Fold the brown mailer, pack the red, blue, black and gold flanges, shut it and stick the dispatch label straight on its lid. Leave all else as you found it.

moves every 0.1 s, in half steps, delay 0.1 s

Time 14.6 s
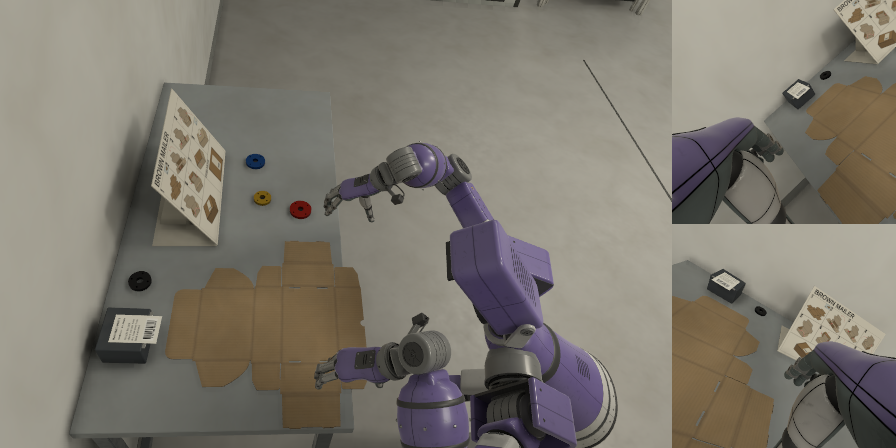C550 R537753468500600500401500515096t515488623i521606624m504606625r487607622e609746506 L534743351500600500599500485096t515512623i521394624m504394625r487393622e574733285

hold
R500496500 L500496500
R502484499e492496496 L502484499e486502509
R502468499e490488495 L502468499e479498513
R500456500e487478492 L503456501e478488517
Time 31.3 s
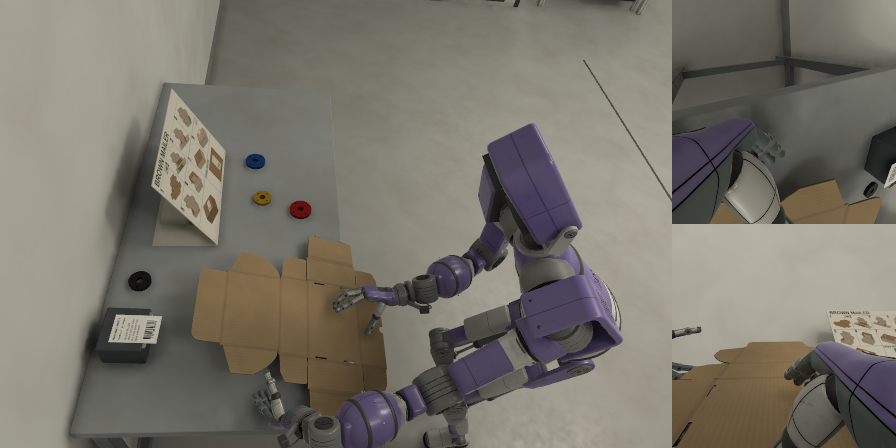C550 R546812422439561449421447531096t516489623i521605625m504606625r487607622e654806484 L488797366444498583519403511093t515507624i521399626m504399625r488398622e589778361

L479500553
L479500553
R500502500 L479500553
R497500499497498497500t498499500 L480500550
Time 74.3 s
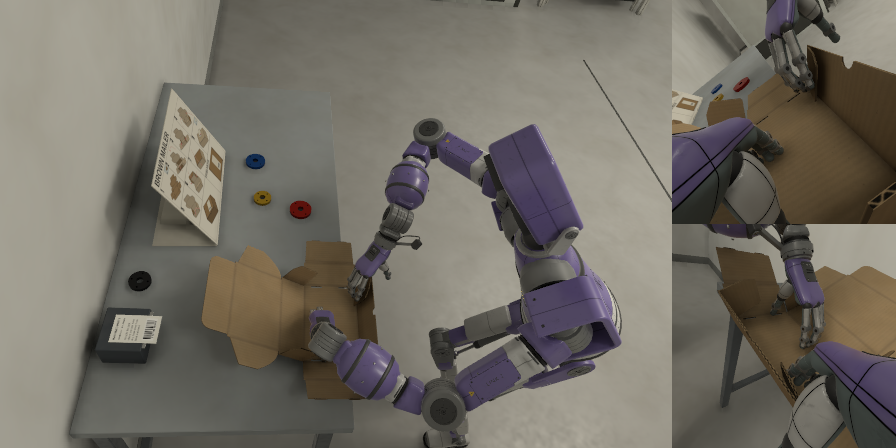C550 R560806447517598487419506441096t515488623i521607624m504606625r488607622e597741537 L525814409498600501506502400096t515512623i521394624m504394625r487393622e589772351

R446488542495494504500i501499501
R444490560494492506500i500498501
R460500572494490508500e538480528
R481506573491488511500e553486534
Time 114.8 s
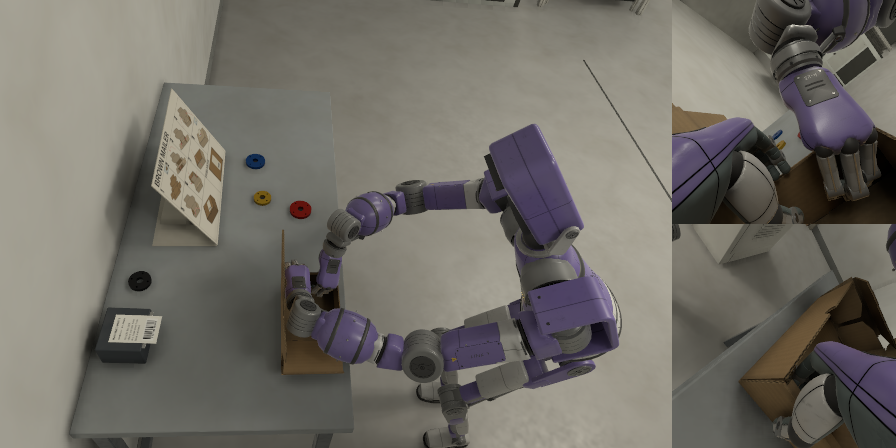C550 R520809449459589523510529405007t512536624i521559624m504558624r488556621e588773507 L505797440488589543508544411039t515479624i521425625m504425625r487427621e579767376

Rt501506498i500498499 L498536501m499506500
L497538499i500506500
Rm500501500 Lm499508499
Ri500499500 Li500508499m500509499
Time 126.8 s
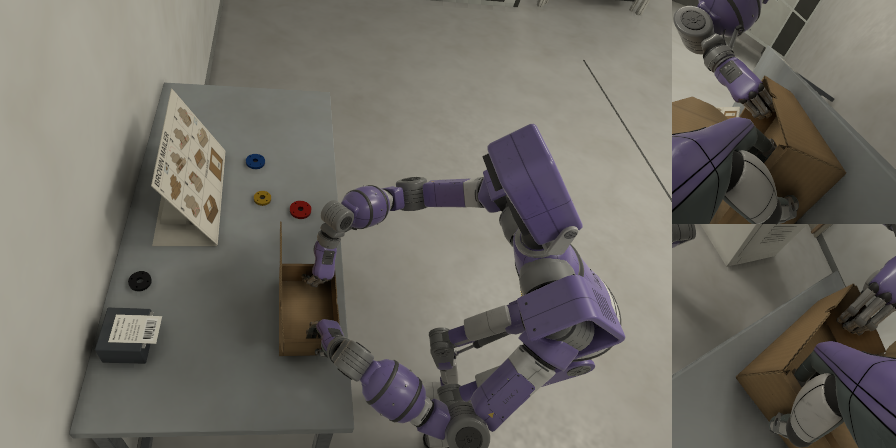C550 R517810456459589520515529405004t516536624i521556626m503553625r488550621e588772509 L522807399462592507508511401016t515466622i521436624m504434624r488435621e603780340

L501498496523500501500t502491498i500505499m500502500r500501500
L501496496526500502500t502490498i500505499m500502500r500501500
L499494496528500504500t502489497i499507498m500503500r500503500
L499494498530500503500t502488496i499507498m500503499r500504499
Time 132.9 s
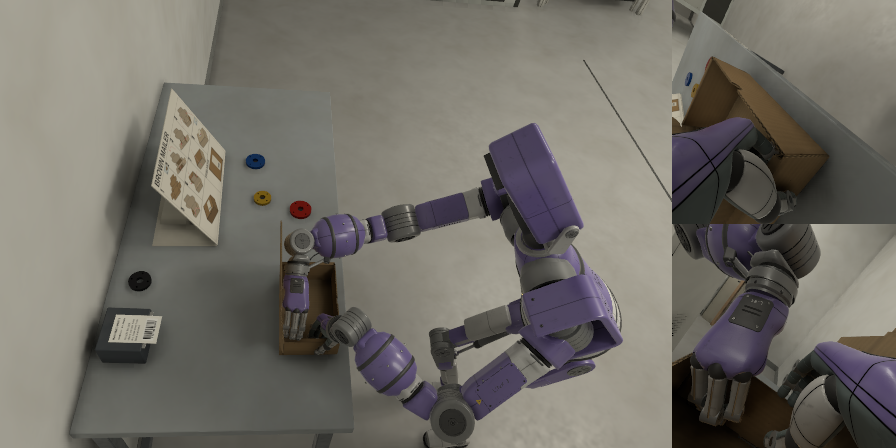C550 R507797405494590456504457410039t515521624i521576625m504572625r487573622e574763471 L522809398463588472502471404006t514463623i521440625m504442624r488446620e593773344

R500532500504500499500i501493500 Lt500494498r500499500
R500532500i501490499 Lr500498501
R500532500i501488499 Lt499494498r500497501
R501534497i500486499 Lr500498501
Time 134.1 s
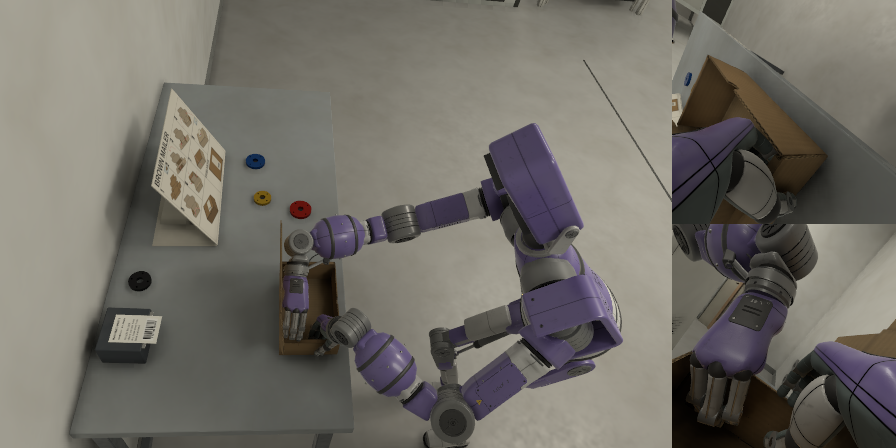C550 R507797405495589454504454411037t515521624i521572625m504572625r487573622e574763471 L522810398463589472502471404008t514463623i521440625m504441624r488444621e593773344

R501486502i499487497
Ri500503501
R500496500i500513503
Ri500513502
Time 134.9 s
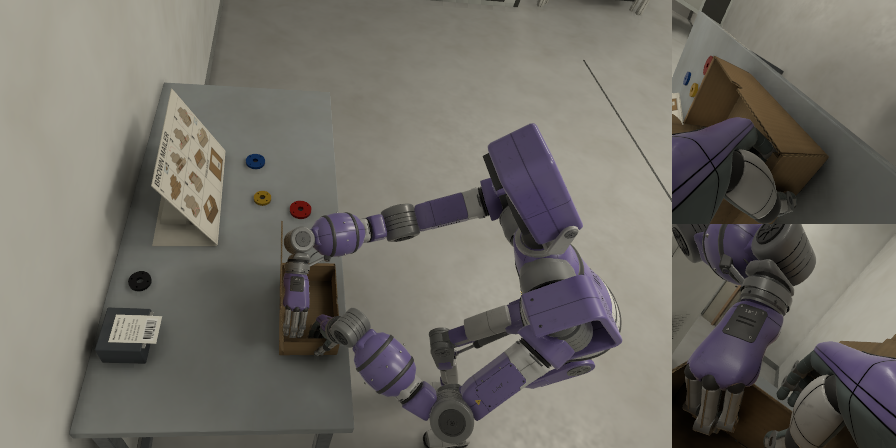C550 R507794405495590458504458409037t515521624i521572625m504572625r487573622e574763472 L522810398463589472502470404008t514463623i521440625m504441624r488444621e593773344

R511454566t500498500i500503500m500503500r500503500e506512565 Lt500501500i500499500
R516450598502500499500 Lt500501500m500498500r500498500
R519462613504500501500 Lt500502500i500498500m500497500r500497500
R517474619519500507500 L499498503t500502500i500497500m500497500r500497500
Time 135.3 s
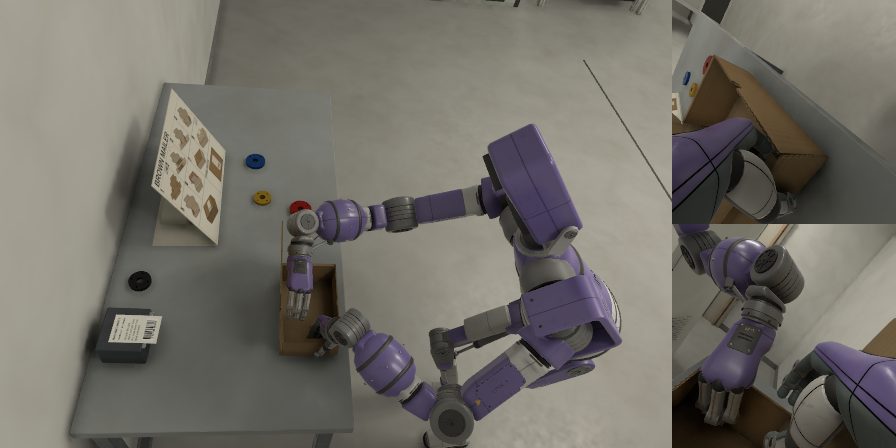C550 R509787417494591458504458409040t515520624i521575625m504575625r487575622e575765483 L522810398463589472502470405010t514464624i521439625m504440624r488443621e593773344

R515482619536498514500 L495492506502500499500i500498500
R512488611543498516500 L497482503519496500500t501508500i500494500m500495500r500492500
R510492604542500514500 L499472496538490501500t501505500i500499500m500498501r500494500
R509494587535500512500 L499458492542490499500t501509500i500494500m500493501r500490500
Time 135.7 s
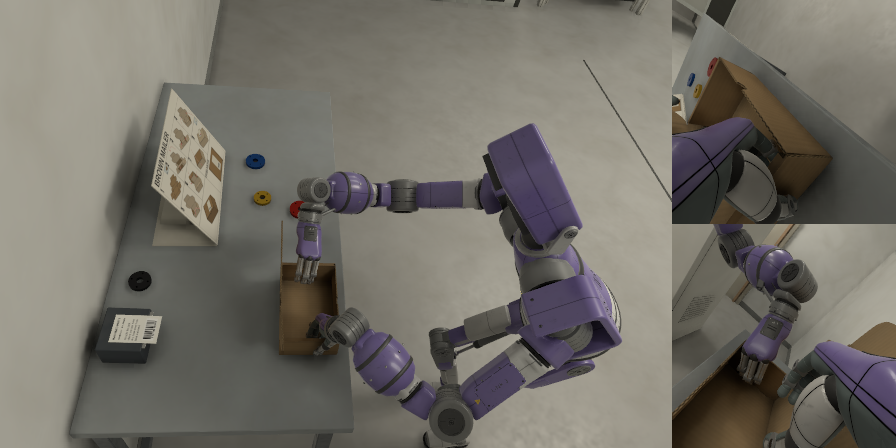C550 R511783440487596475506475403041t515519624i521575625m504575625r487576622e578764500 L521809399464589474502472404015t514467624i521436625m504437624r488440621e593773344

R507494567528498508500 L498442492534494493500t500504500i500499500m500497501r500496500
R502498539516498503500 L498424488519498481500t500508500i500493500m500492500r500492500
L498414482510498472500t500507500i500494500m500494500r500493500
L502440487503500478500
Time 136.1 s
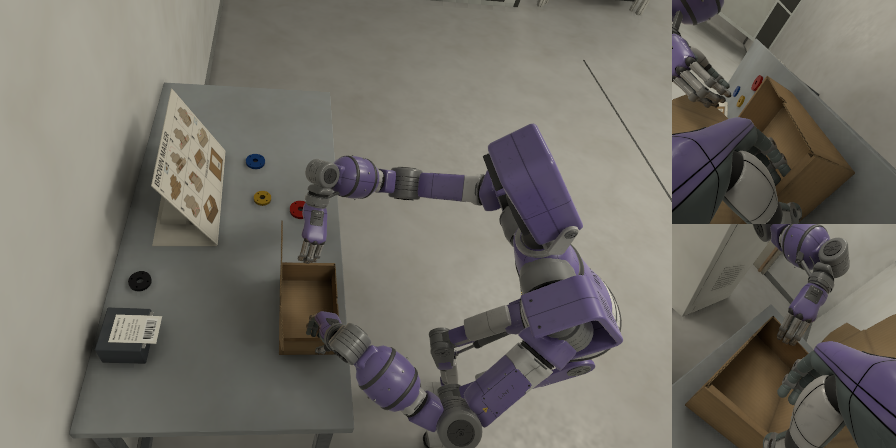C550 R513781458479598498508499400042t515519624i521575625m504575625r487576622e580760508 L522797398470595497507499400030t514476624i521431625m504430625r488430621e595772340

L502474493m500498500
hold
hold
L498502501
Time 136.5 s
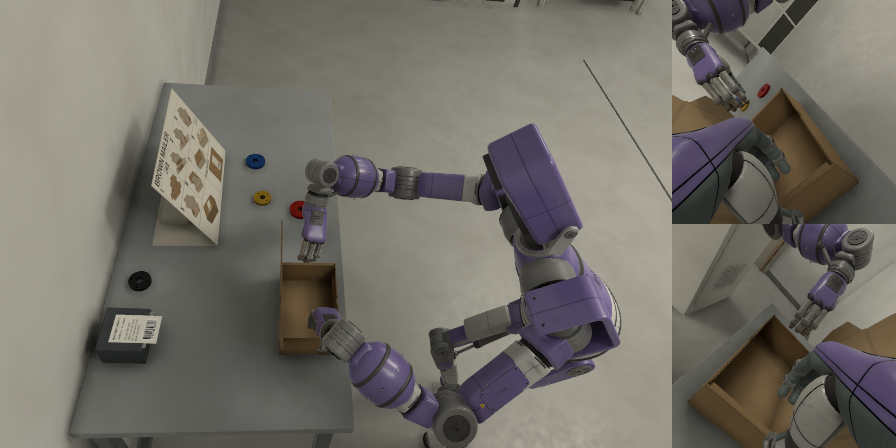C550 R512781458480598498508500400042t515519624i521575625m504575625r487576622e580760508 L522789396480598498507500400041t514481624i521425625m504425625r488424621e591767341

hold
R510502512501510496500t500494500i500505500m500505500r500505500 L511492494501494496500
R531506536498530486500t500489500i500510500m500511500r500511500 L532470483503482489500
R542512558497548478500t500484500i500515500m500515500r500515500e547518561 L554452472503470484500
R541516571496556474500t500483500i500517500m500517500r500517500 L568440464504462480500
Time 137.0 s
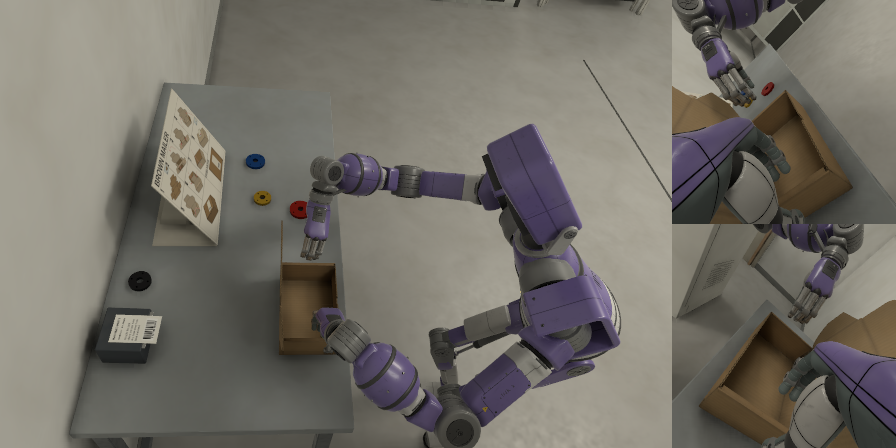C550 R517782463486599500493499400056t515512624i521583625m504583625r487584622e583762511 L527785393485599498516500401041t515481624i521425625m504425625r488424621e592767339

R528520581497556476500t500484500i500513500m500515500r500514499 L577440452505462477500
R505526595498550486500i500509500m500510500r500510499 L580450443504470480500
R483532606498546494500i500505500 L586466435504480486500
R468532609499542498500 L588482428
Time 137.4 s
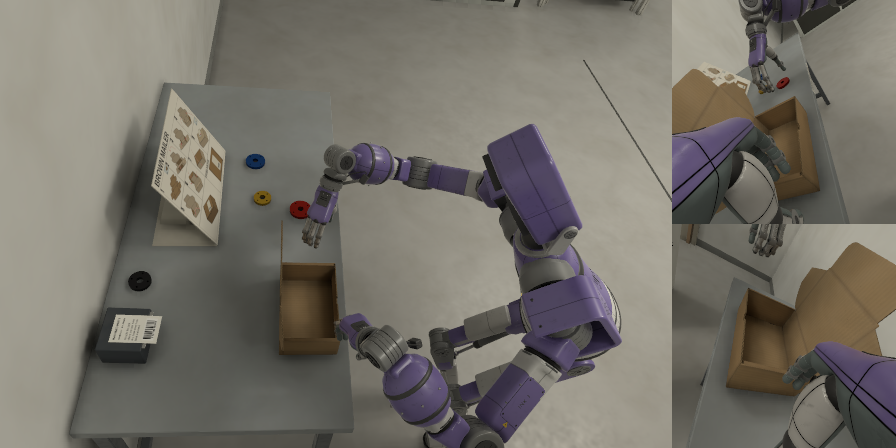C550 R521787482500600500455500411092t515493624i521600625m504600625r487601621e593764524 L544773383498600499539500408041t515481624i521425625m504425625r488424621e601764327

R458532606500538500500 L581494426
R455534609500538500500 L577498425
R458532604501538502500 L564500438
R460530599503536501500 L553500449
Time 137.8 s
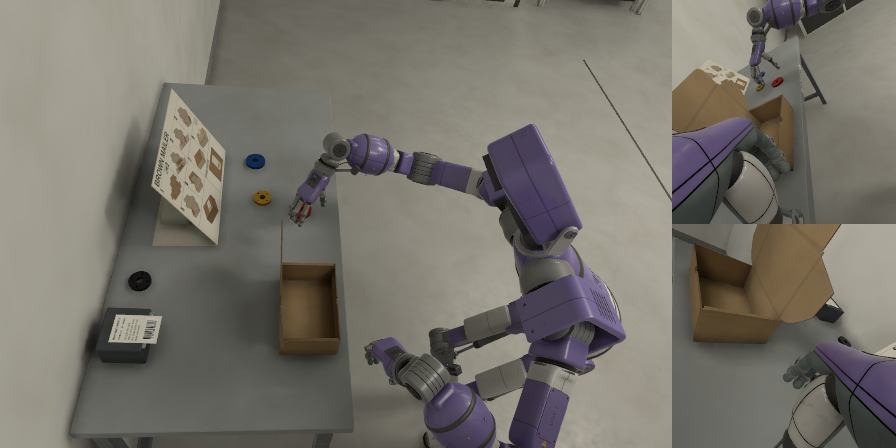C550 R512794505501600499431500427093t515493624i521601625m504601625r487602621e597763528 L561772368499600500541500409041t515481624i521425625m504425625r488424621e620761313

R464526585503530501500 L535500466
R469520567503524501500 L518502484499500498500
R479514545503516501500
R488506523
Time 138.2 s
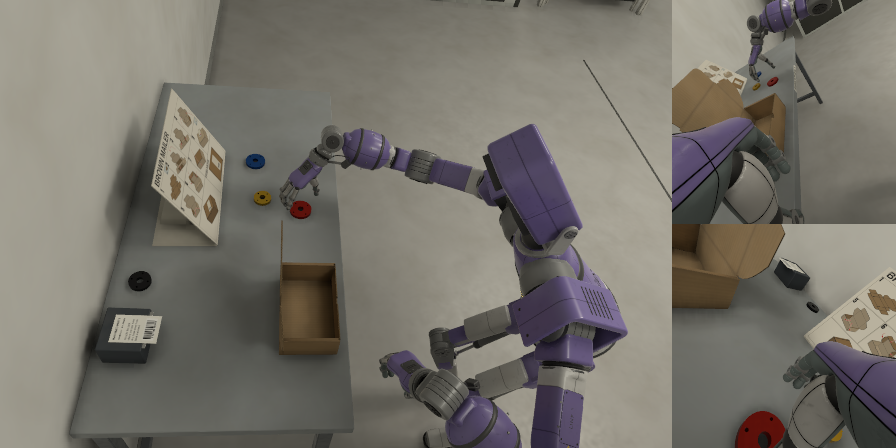C550 R506799520500600499419500442093t515493624i521601625m504601625r487602621e596761528 L567772362500600500541500409041t515481624i521425625m504425625r488424621e632756307

hold
R499500498500500500500
hold
hold
hold
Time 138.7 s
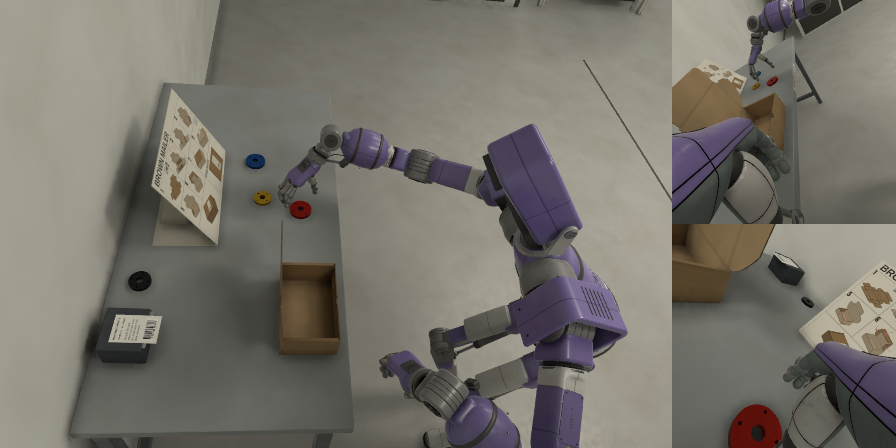C550 R504800523500600500417500445093t515493624i521601625m504601625r487602621e595761527 L567772362500600500541499409041t515481624i521425625m504425625r488424621e632756307

hold
R500498500
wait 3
R502526499t500501500i500499500m500499500r500497500
R502550499t500509502i500495501m500497500
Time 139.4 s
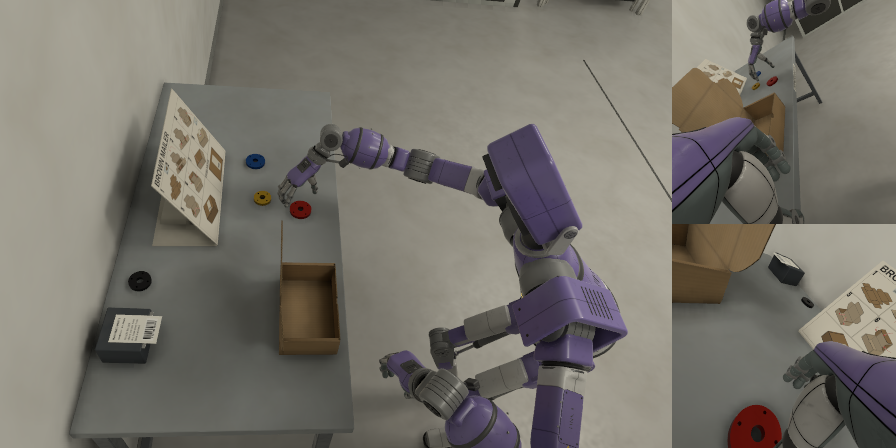C550 R504799523500600500417500445093t515493624i521601625m504601625r487602621e595761527 L567772362500600500541499409041t515481624i521425625m504425625r488424621e632756307

R504558499t500502500i500498500
R502548499t500507501i500496501
R502540499t500516501i500491501m500495500
R502532499t500501499i500497499m500497500r500497500
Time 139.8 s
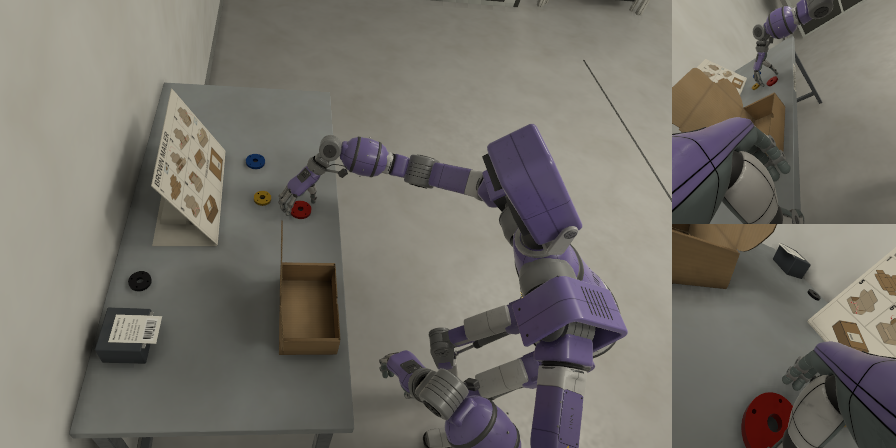C550 R505811523500600500417500445083t515500625i521597626m504598625r487599621e595764526 L567772362500600500541499409041t515481624i521425625m504425625r488424621e632756307

R500518500t500502499i500495499m500492500r500491500
Rt500489498i500493499m500489500r500487500
R500502500i500489500m500488500r500487500
Rt500497500i499500500r500493500
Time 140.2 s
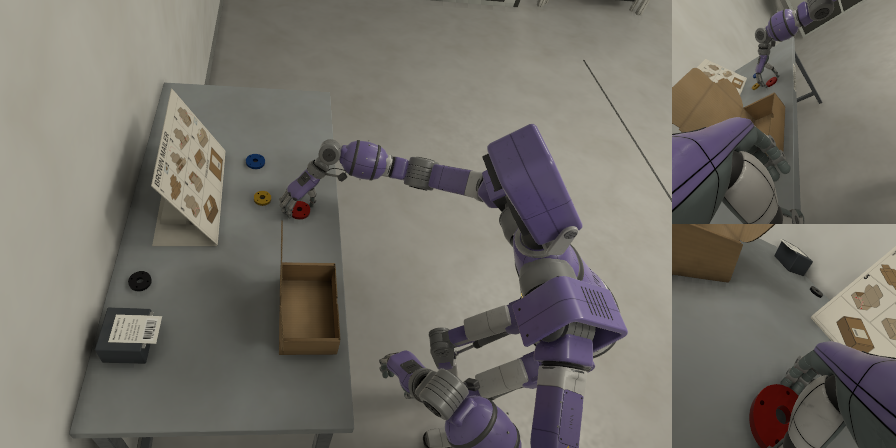C550 R505814523500600500417500445073t515500625i521587625m504588625r487588621e595766525 L567772362500600500541499409041t515481624i521425625m504425625r488424621e632756307

Rt501521500i500495500m500499500r500499500
Rt502541496i500485498m500495499r500500501
Rt503548490i500476496m500491498
R500496500t502542491i499475496m500486497r500499500
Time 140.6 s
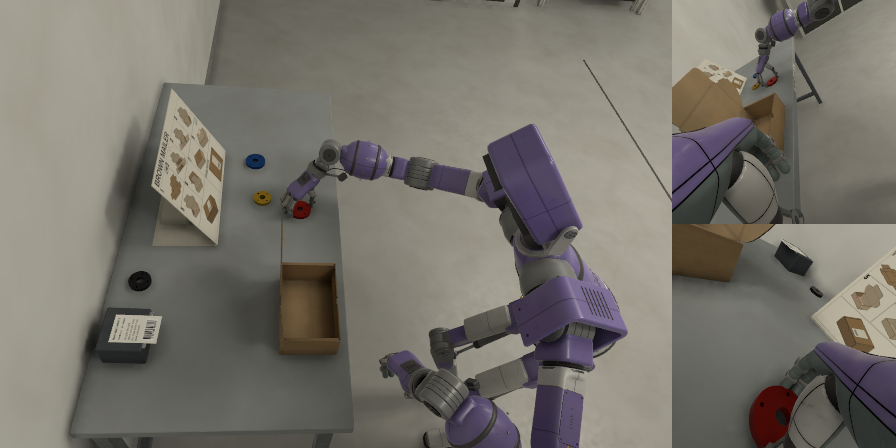C550 R505814523500600500417500445064t516507625i521586625m504587625r487584622e595766525 L567772362500600500541499409041t515481624i521425625m504425625r488424621e632756307

R500466500t502543490i499471496m501481497r500496500
R500428500i499471495
R499396498r500497500
R500386494
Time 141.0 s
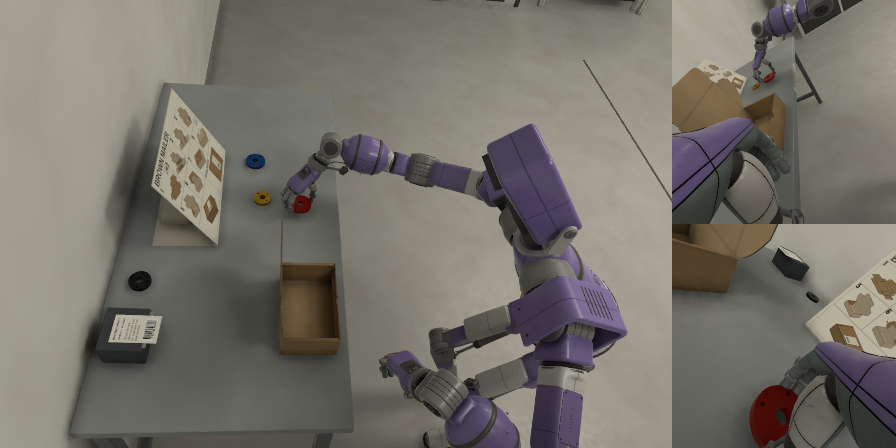C550 R505804523500600500417500445063t515508625i522585625m504586625r487581622e596764526 L567772362500600500541499409041t515481624i521425625m504425625r488424621e632756307

R510390474500498500500e500464521
R522404449500494500500t503544489r501493499
R532434423500488500500
R540456401499486498500
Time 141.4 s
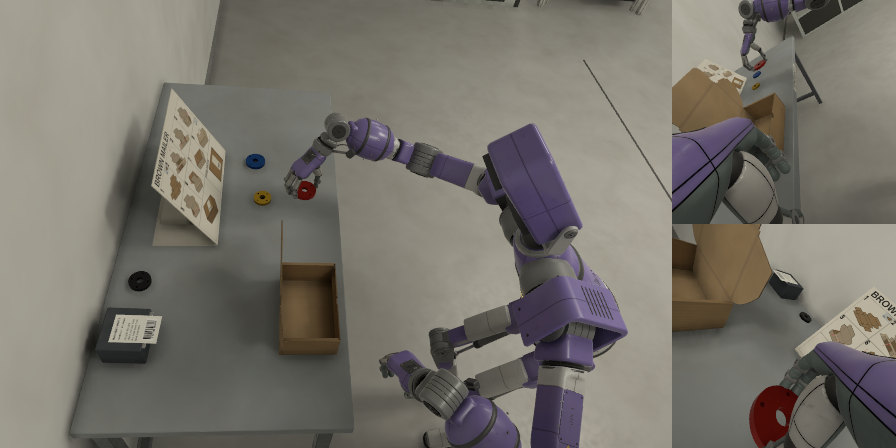C550 R508782515499600500418500442063t516507625i522585625m504585625r488579622e596757530 L567772362500600500541499409041t515481624i521425625m504425625r488424621e632756307

R543472392499484498500t502545489r500498500
R544474389497484499500
R544478389497484499500
R542480388497484499500
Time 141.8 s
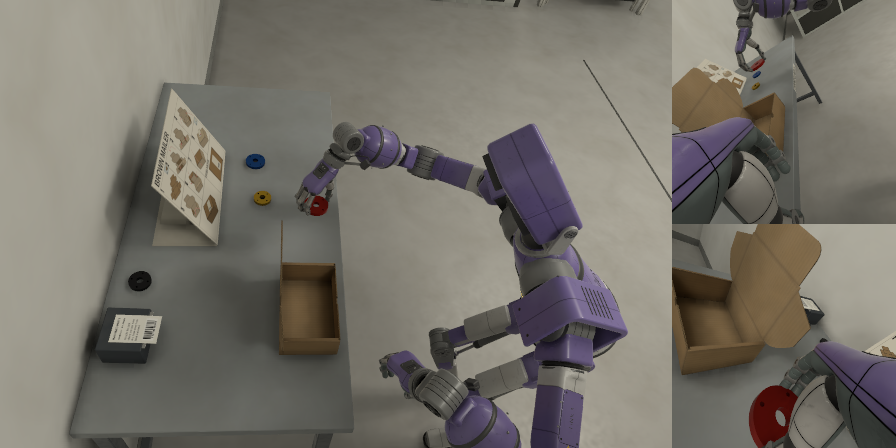C550 R518776493500600500425500434063t516507625i522584625m504585625r487579622e597759530 L567772362500600500541499409041t515481624i521425625m504425625r488424621e632756307

R536488388500486500500
R529498388500490500500
R522514384
R513526383497498499500
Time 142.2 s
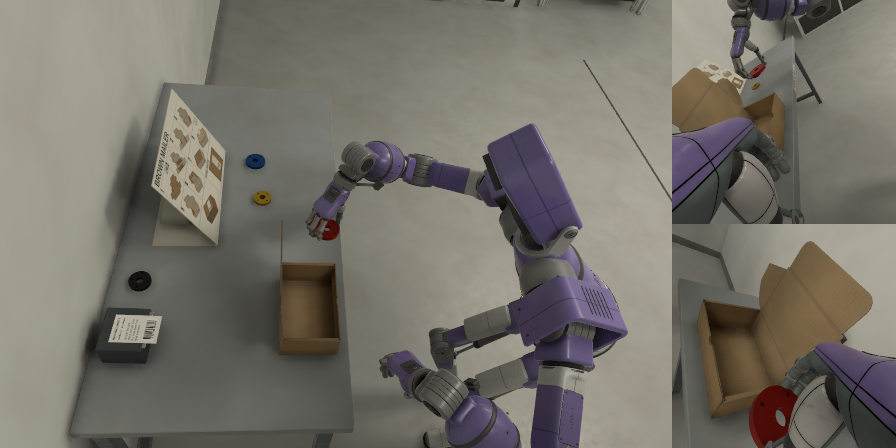C550 R525774469500600501431500427063t516507625i522584625m504585625r487579622e593762525 L567772362500600499541499409041t515481624i521425625m504425625r488424621e632756307

R507534382
R500534389
R482532403
R463526424500502500500
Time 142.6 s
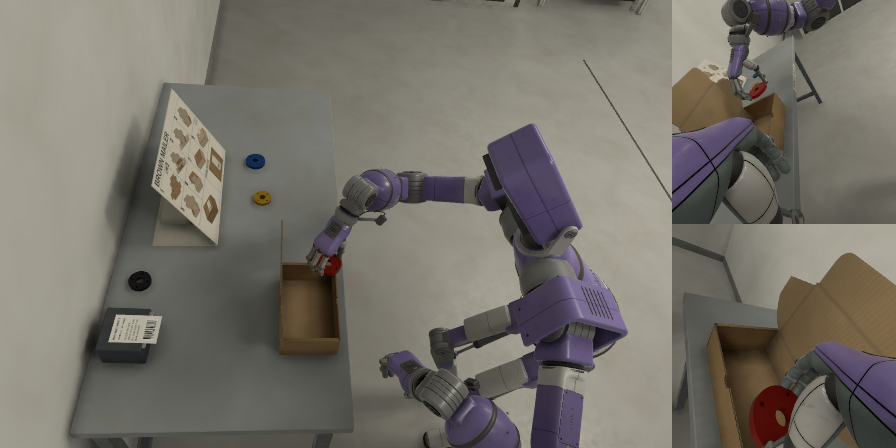C550 R526781445501600500432500427063t516507625i522584625m504585625r487579622e587768512 L567772362500600499541499409041t515481624i521425625m504425625r488424621e632756307

R448516456
R447506485499504503500
R467500502
R489498504
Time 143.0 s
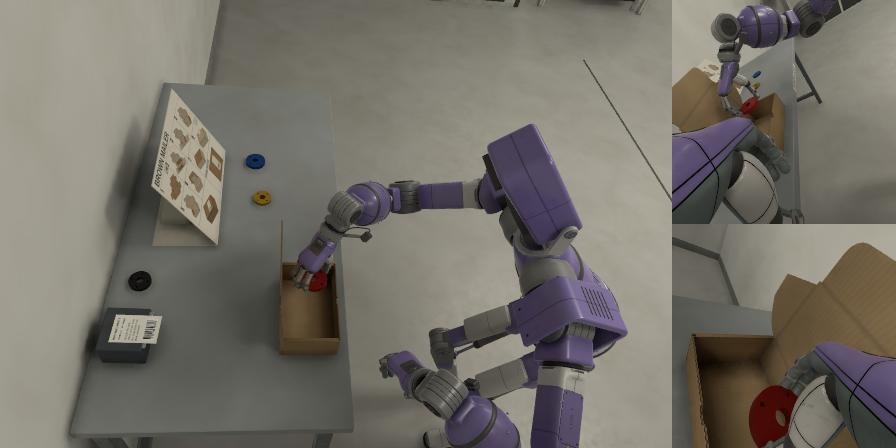C550 R516785436500600500430500429063t516507625i522584625m504585625r487579622e581767501 L567772362500600499541499409041t515481624i521425625m504425625r488424621e632756307

Rt500545489
hold
hold
Rr501496499
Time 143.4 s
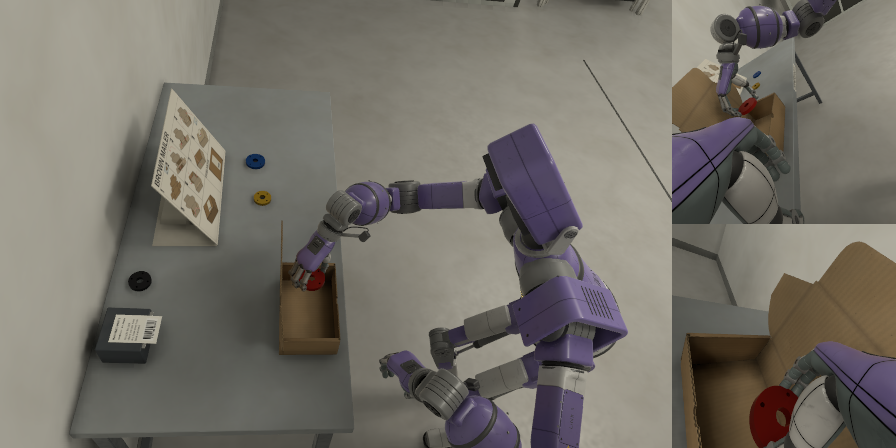C550 R515784437500600500430500429063t515507625i522584625m504585625r487579622e581767501 L567772362500600500541499409041t515481624i521425625m504425625r488424621e632756307

R498518501
R498552501
R498580501
R499592503
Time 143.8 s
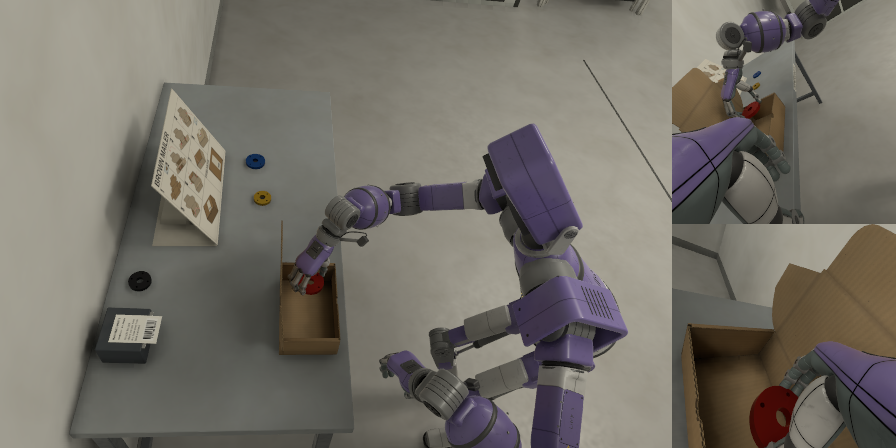C550 R515792437500600500430500429063t515507625i522584625m504585625r488579622e582769501 L567772362500600500541499409041t515481624i521425625m504425625r488424621e632756307

R500590500
R502572499
R502556499t503545489
R500542500
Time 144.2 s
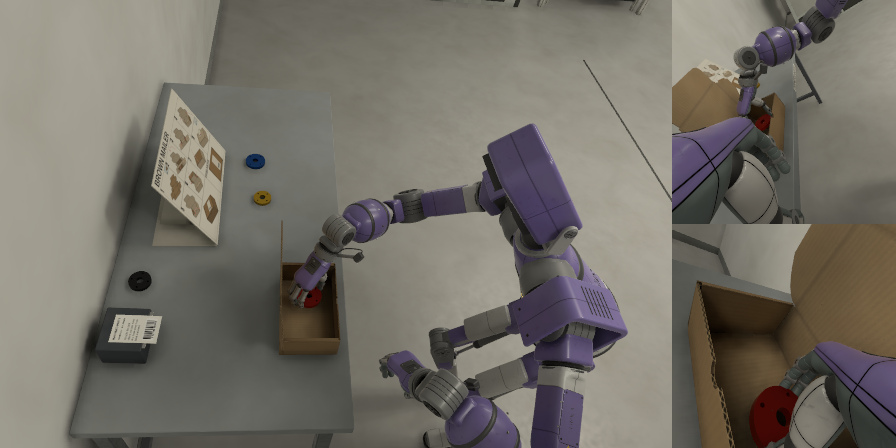C550 R515807437500600500430500429063t515507625i522584625m504585625r488579622e587776500 L567772362500600500541499409041t515481624i521425625m504425625r488424621e632756307

R500526500t501524498i499486499m500491499r500498500
R500512500t499500500i500499500m500499500r500501500
Rt499499500i500501500m500501500
Rt500499500i500502500m500502500r500502500
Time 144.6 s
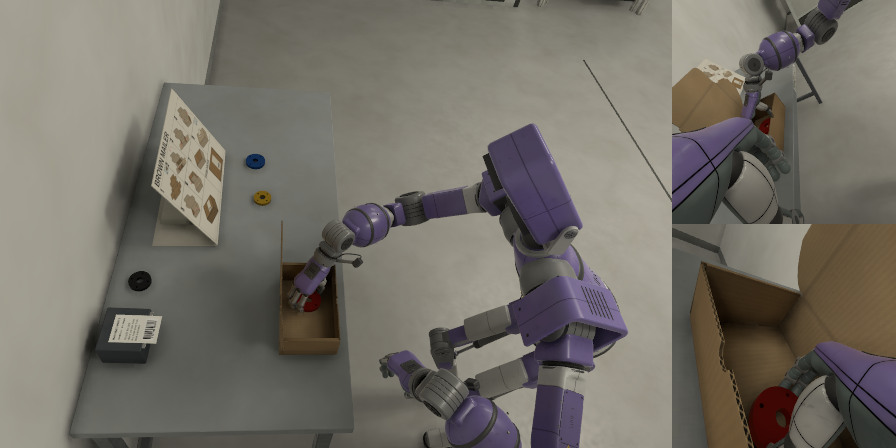C550 R515813437499600499430499429066t515504625i522585625m504585625r488580622e589778500 L567772362500600500541499409041t515481624i521425625m504425625r488424621e632756307

Ri500503500m500503500r500503500
Rt500499500i500503500m500504500r500504500
R500482500t500497500i500503500m500507501r500509500
R500448500t500499500m500507501e483476507
R499412498t500501500m500502500r500505500
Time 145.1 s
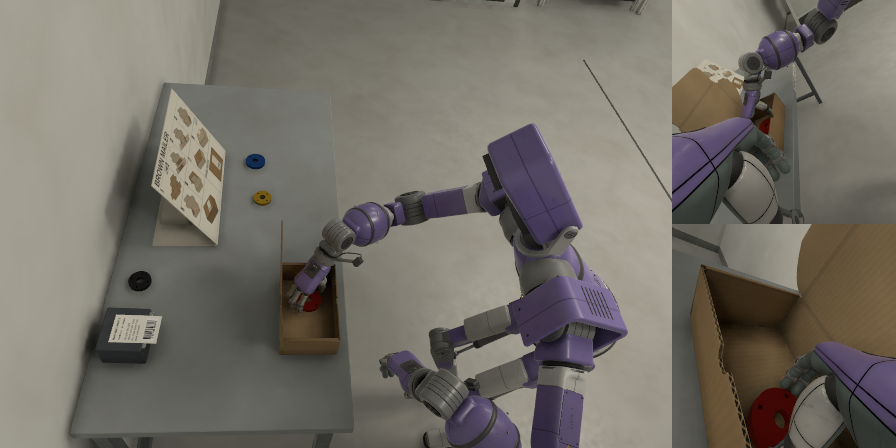C550 R515811437500600500430500429074t515501625i522589625m504591626r488587622e588778500 L567772362500600500541499409041t515481624i521425625m504425625r488424621e632756307

R500392500t500503500i499500500m500497500
R516396499t500498500i499504500m500501500r500504500
R543410497502498499500t500498500m500502500
R556430518501496497500
